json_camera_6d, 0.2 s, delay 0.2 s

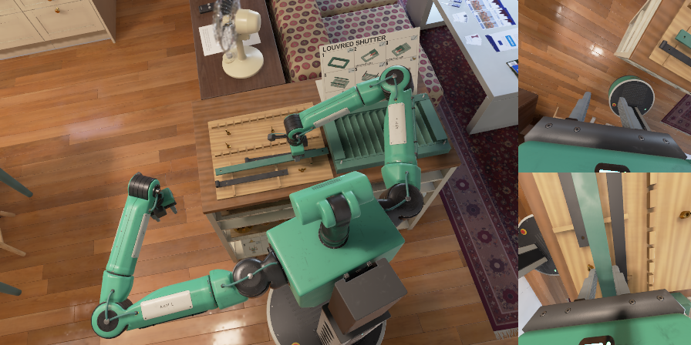R 151 -71 1631, 11 46 88, -16 -87 47, 29. L -317 141 1360, 10 46 88, 90 -42 12, 52. Base. Camera 1504, -10 -46 -88
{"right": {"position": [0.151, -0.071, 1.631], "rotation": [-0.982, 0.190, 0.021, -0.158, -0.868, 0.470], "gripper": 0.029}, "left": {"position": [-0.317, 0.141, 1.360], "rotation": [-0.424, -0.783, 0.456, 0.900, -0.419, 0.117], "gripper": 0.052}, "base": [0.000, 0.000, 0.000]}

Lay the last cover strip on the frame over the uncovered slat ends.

{"right": {"position": [0.233, -0.085, 1.598], "rotation": [-0.982, 0.189, 0.021, -0.157, -0.867, 0.473], "gripper": 0.000}, "left": {"position": [-0.317, 0.141, 1.360], "rotation": [-0.424, -0.783, 0.455, 0.900, -0.419, 0.118], "gripper": 0.052}, "base": [0.000, 0.000, 0.000]}
